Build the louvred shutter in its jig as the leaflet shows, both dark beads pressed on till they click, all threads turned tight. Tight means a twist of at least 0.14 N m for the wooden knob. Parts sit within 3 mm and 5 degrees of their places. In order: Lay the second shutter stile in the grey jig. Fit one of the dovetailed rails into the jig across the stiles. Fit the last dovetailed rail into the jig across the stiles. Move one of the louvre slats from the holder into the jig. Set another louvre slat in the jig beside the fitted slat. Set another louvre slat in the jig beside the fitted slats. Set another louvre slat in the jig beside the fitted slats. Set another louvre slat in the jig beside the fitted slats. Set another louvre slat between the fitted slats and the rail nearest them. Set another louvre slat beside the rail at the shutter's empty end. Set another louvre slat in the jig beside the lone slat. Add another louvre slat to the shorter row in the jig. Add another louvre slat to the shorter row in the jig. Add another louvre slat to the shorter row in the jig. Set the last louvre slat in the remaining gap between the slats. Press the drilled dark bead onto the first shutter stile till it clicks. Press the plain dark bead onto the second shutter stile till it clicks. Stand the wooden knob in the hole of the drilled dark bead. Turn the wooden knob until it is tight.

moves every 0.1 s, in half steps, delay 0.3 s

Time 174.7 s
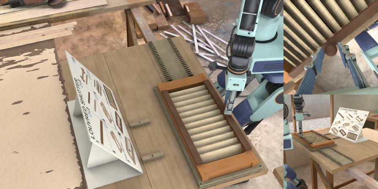C547 R570745461500600500515500599040e585602508

R500500500498394499500
R500500500498394499500
R500500500500396500500
R500500500500394500500
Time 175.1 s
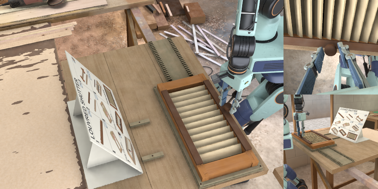C547 R570745461500600500432500573040e579603511

R500500500500394500500
R500502500500396500500
R500502500500396500500
R500500500500396500500
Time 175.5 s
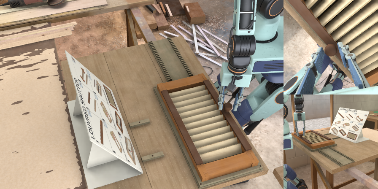C547 R570745461500600499400500501040e574605514

R500500500500396500500e457520520
R500500500500396500500
R500500500500394500500
R502500501500394500500
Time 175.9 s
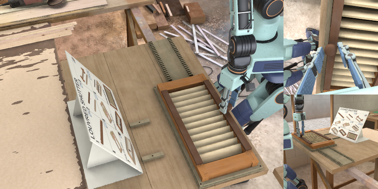C547 R570745461500600500429500430040e566607517

R500500500500394500500
R500500500500396500500
R500502500500394500500
R500502500500392500500
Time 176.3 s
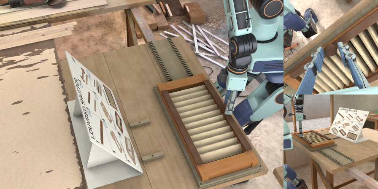C547 R570745461500600499490499400040e557613522

R500500500500396500500
R500500500500394500500e456542517
R499500502500402500500
R499500502500440500500
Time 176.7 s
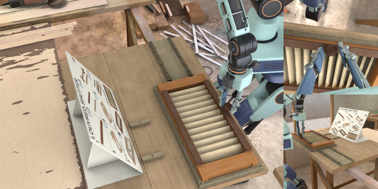C547 R570745461500600499571500430040e548619525

hold
hold
hold
R501500498501504498478
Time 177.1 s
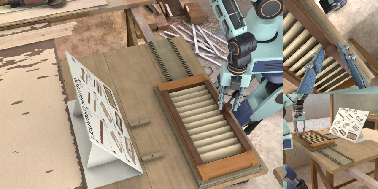C547 R570745461500600499599500488040e541626529

R501502498503512499500
R500502500502548501500
R500500500499586502500
R500500500499604502500
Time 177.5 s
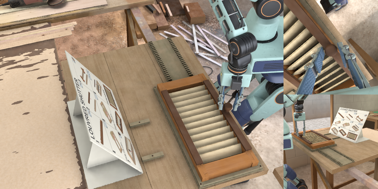C547 R570745461500600500599500488037e541626529

R500500500500606500500
R500500500500606500500
R500500500501604503500e541470479
R500500500501604503500
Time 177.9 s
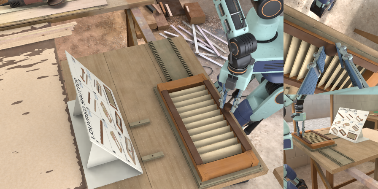C547 R570745461500600500579500439030e547621526

R500500500502606501500
R500500500502606501500
R500500500502606501500
R500500500502606501500
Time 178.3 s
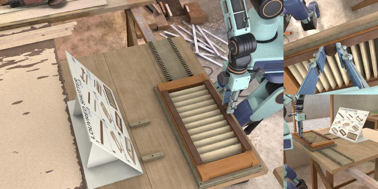C547 R570746461500600499513499401030e555614523

R500500500502606501500
R500500500502606501500
R500500500500608500500
R500500500500608500500
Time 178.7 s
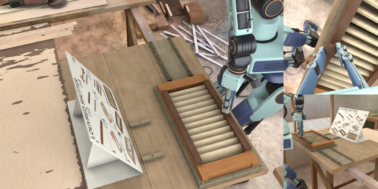C547 R570746461500600499438499422030e565608518

R500500500500606500500
R500500500500604500500
R500500500500604500500
R500500500500604500500
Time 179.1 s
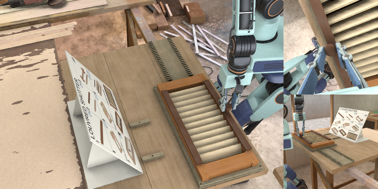C547 R570746461500600500400499491030e573605514

R500500500500606500500
R500500500500606500500
R500500500500606500500
R500500500500604500500
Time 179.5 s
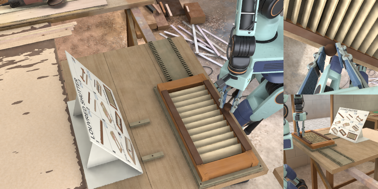C547 R570746461500600500423500564030e579604511

R500500500500606500500e516498491
R500500500500604500500
R500500500500606500500
R500500500499604502500
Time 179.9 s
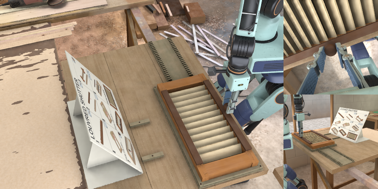C547 R570746461500600500492500600030e584603508

R500500500499608502500
R500500500500606500500
R500500500502606501500
R500500500502604501500
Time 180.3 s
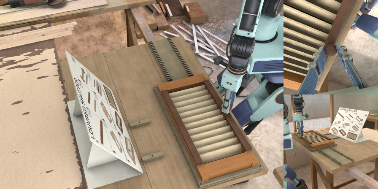C547 R570746461500600500565500576030e589602506

R500500500502598501500
R500500500500562500500
hold
hold
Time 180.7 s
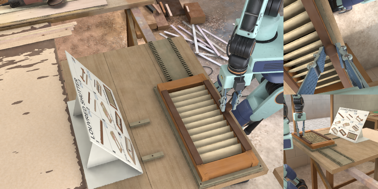C547 R570746461500600500600500506030e593602503

R500500500500500500500
R500500500500500500510
R500500500500496500500
R500500500500486500500
